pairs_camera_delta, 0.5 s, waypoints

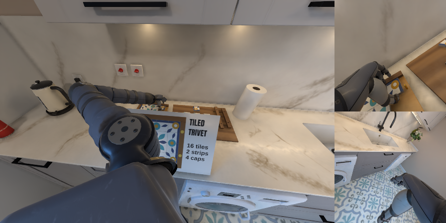R 521 462 -20, 0 73 68, 91 -28 30, 96, tips 15 -12 123, 21 106 124, 4 106 125, -13 107 122, -28 104 102. L -40 -47 871, 22 59 78, -23 81 -54, 36, tips 15 -11 124, 15 -81 126, 6 -43 74, -10 -41 65, -22 -40 58. Base. Head 66 43. Camera 601, 0 -73 -68

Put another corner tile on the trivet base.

R: position x=+0 y=+0 z=+1 | L: position x=+6 y=-7 z=-10 rotation rx=+0.0 ry=-0.7 rz=+0.8 grip=-2 thumb thumb_x=-1 thumb_y=-2 thumb_z=+0 index index_x=+0 index_y=+0 index_z=+0 middle middle_x=+0 middle_y=+0 middle_z=+0 ring ring_x=+0 ring_y=+1 ring_z=+1 little little_x=+1 little_y=+1 little_z=+2
